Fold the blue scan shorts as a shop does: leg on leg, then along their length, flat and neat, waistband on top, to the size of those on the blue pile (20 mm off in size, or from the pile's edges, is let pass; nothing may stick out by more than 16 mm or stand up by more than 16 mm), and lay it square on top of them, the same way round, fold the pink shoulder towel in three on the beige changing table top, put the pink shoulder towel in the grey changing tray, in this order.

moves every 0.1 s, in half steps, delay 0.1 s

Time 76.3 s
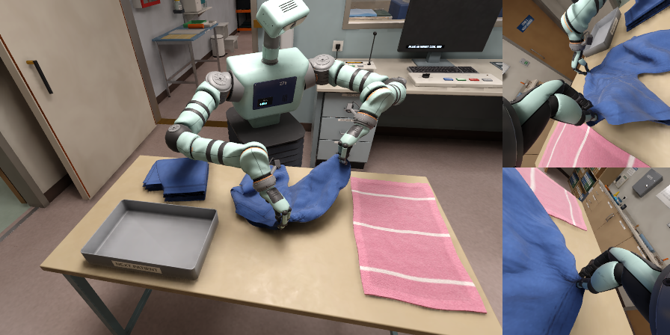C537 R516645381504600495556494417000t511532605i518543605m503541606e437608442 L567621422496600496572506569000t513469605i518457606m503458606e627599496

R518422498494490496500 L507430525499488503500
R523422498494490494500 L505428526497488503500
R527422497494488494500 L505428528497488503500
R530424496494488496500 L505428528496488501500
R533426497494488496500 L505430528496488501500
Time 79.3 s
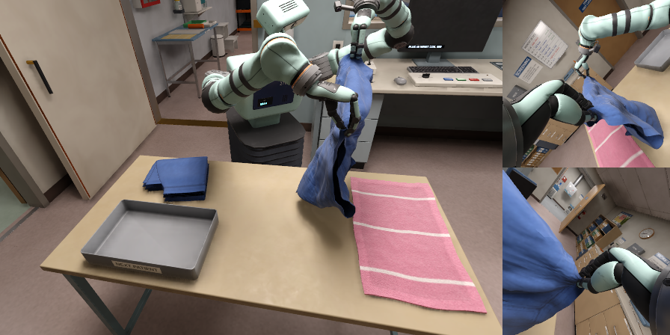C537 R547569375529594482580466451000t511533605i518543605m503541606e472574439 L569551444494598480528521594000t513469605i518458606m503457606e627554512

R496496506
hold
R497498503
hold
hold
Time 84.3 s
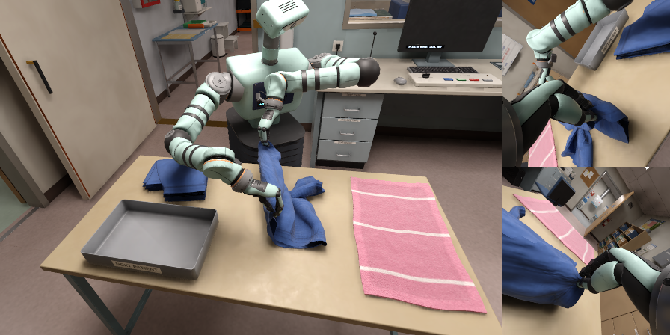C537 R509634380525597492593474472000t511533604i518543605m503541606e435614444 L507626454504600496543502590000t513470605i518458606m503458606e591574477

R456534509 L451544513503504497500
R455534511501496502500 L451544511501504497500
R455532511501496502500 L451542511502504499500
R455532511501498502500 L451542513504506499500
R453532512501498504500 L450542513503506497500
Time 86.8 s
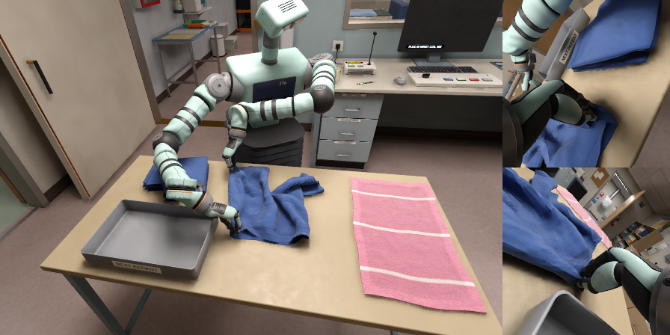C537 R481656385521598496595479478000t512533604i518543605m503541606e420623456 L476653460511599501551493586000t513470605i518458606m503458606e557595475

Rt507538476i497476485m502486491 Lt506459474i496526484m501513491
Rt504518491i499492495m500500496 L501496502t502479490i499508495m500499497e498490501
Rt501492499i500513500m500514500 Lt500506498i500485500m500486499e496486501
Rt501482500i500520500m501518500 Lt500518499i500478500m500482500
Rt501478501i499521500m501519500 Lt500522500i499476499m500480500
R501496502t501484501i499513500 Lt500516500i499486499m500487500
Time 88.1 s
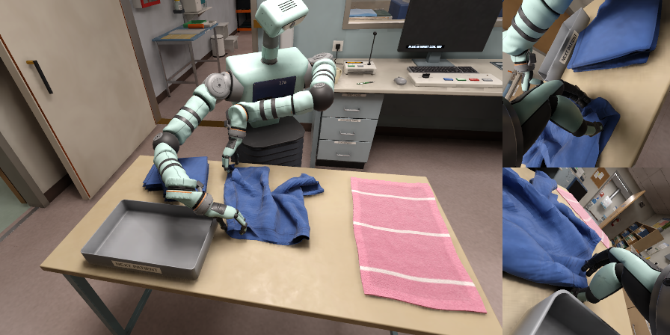C537 R481656385521598496595479478036t513515604i518563605m503563605e420622456 L476653459511599501551493586040t513487604i518435605m503434605e556593475

R497492503 L496490501e498518501
R498492505 L494488500e494516502
R496490506 L494490500e494518502
L494490502e494518502
R499492503 L495492504e497518503
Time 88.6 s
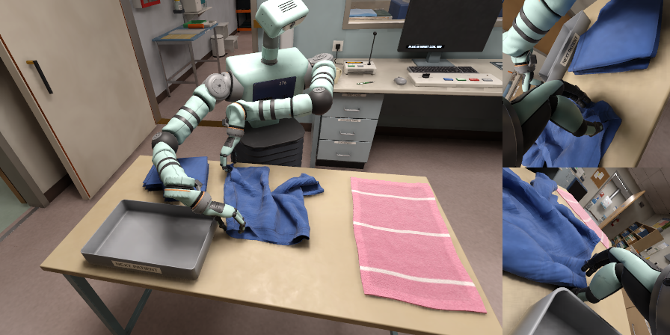C537 R479655385520598496595479478036t513515604i518563605m503563605e419622456 L474651459511599502551493586040t513487604i518435605m503434605e556597475

R499492503 L497494503e497518503
L499494503e499518503
Le501516502
hold
hold
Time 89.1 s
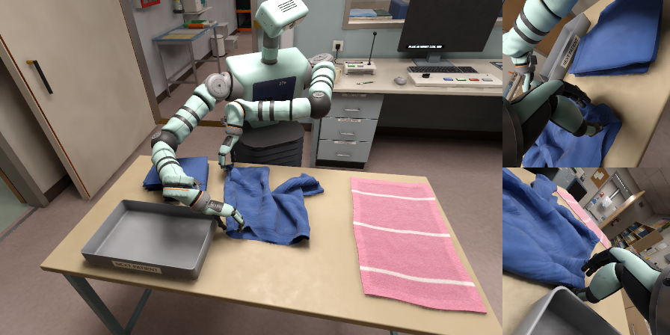C537 R479654385521598496595479478036t513515604i518563605m503563605e418622456 L473651459511599501551493586040t513487604i518435605m503434605e555601476

R499490504 L501492502
R499480504499500503500 L501486502501500502500e501480497
R499468503499500504500 L503476501501500504500e504462494
R499456504499500504500 L504464501503500503500e509454495
R501442504499500504500 L506454500504500505500e511452496
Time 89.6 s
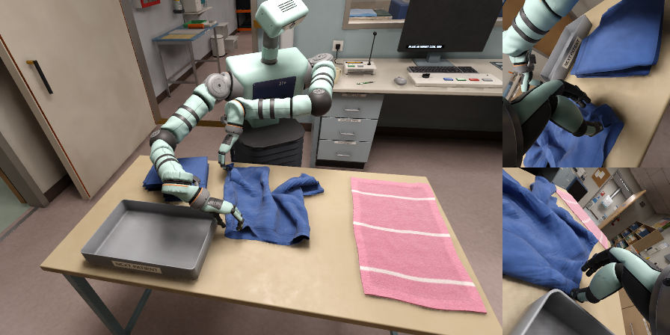C537 R478651385519598496596481478036t513515604i518563605m503563605e418619456 L473648459510600502551494586040t513487604i518435605m503434605e556597475

R501432502502502506500 L508448499505500507500e518460496
R501434504503502508500 L512446498505500507500
R502438506501500508500 L518444496504500505500
R503442503501502508500 L530444494505500502500
R508448504503502508500 L542446494504500499500
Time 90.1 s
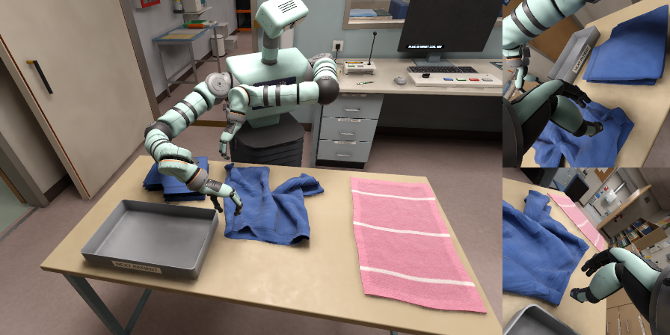C537 R478635386513599496596487477036t513515604i518563605m503563605e417610453 L475635458504600506551493586040t513487604i518435605m503434605e561586474

R510452505503502508500 L554446492503500497500
R510454505500502506500 L567448492
R512458504500502506500 L575452491504500499500
R515462506502504506500 L579454490
R515466506503504508500 L583462490503500497500
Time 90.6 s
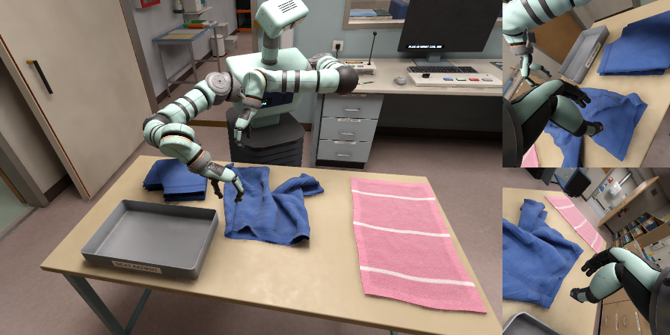C537 R480622386506600498597494475036t513515604i518563605m503563605e419602450 L491621455505599509551490585040t513487604i518435605m503434605e576578474

R515470506503502508500 L583468490505500496500
R517476505502502506500 L579476490
R516478503500504506500 L576482488503502497500e565510516
R516482503501504508500 L574488489503504497500e558518516
R518482504503504508500 L574490489501504497500
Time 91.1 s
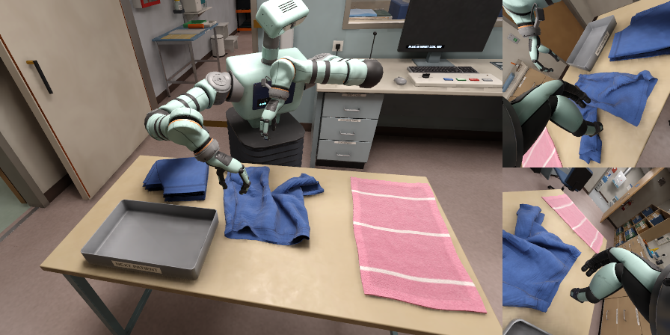C537 R484616387499600500596501471036t513515604i518563605m503563605e423596447 L514613452507599512552486585040t513487604i518435605m503434605e596576478

R523484505502504506500 L574492487501504497500
R524484502502504506500 L576492486501504497500
R524486502503506508500 L576492488502504499500
R527488503501506508500 L576492488502504499500
R527490503500504506500 L574494487501504497500
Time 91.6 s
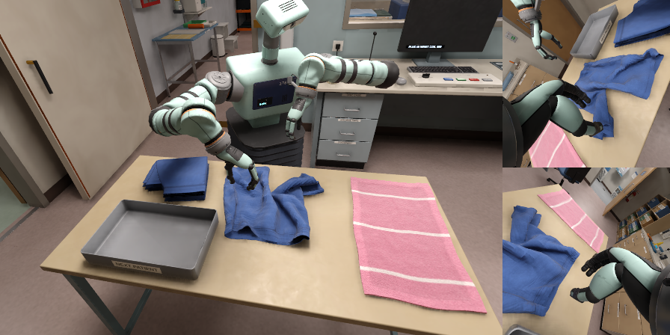C537 R490612387492600503594508467036t513515604i518563605m503563605e428593444 L534612448508599513555484582040t513487604i518435605m503434605e612579485

R526492502502504506500 L566496488501504497500
R522494501 L554496492502504499500
R516494503501502504500 L544496493
R510496505 L528496496499502498500e511516507
R507496502 L516496499e505512502
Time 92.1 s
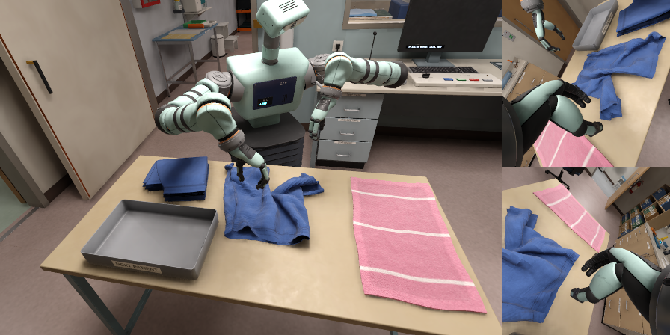C537 R496611387487599504593514465036t513515604i518563605m503563605e434591442 L551611444509599514558483580040t513487604i518435605m503434605e623582492

L506498500
hold
hold
hold
R505500502t500494500i500506500m500506500 L501500502500502500500t500497500i500501500
R509502501 L499502498501504502500t501486498i500508499m500504499
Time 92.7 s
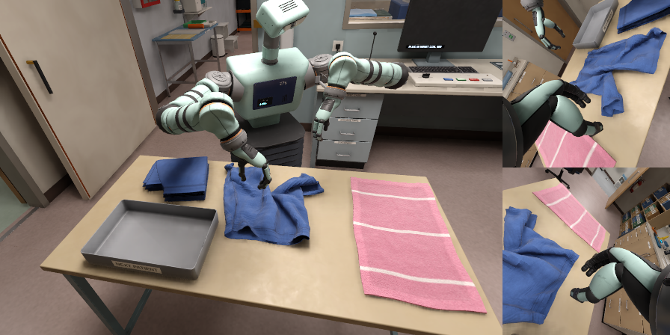C537 R496611386487599505592514464036t513515604i518563605m503563605e435591441 L553611444510598514558483580040t513487604i518435605m503434605e624584493

R516508499499500498500 L498510494499508503500t500496500i500502500m500501500
R526514495499500496500 L499516490497514503500t501485497i500509499m500506499
R535520490498500494500i500501500m500501500 L499524484496518506500t499505501i500497501m500500501
R543526489496500495500 L497530480496522506500i500497501
R547530488495500493500 L497534478494526506500
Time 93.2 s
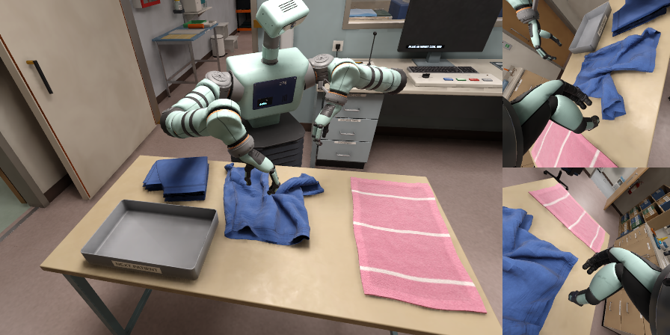C537 R502615385490599504593511464047t513509604i518569605m503569605e438593440 L553615441509599511566486573023t514476603i518442604m503438604e623590492

R550532487497500492500 L497536478494528508500
R552534486497500492500 L496538476494528508500
R552534486495502491500 L495538474494528508500
R550534487495502491500 L495538474494528508500
R550532487495500493500 L496538476492528507500
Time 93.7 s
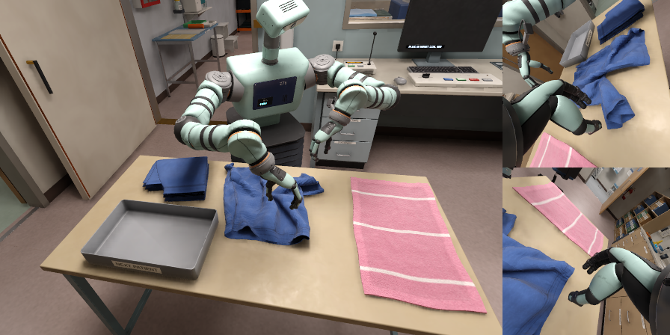C537 R517625380496600501593504464048t513509604i518570605m503570605e448600438 L552626433504600505584494554035t512484604i518437606m503437605e620603490

R549530487495500493500 L495534479494526506500
R545528489497500492500 L495530480496524506500
R535522490498500494500 L497524484496518506500
R526516495496500495500 L498520488495514504500
R518508498 L499512492497510503500
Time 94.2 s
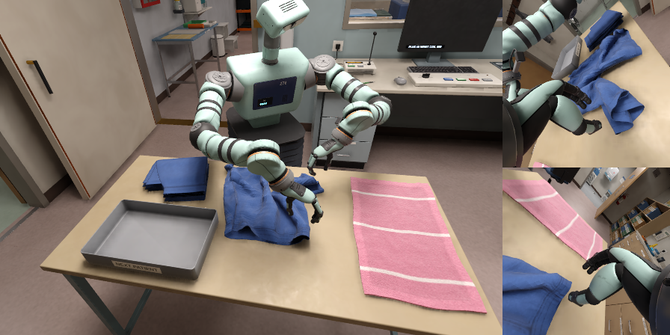C537 R529634376503600499593497464048t513509604i518570605m503570605e459605437 L550636426498600501595502533035t512484604i518437606m503437605e615613488

R511504500 L499504496498506501500
hold
L499498503500500500500
R499496503
hold
hold
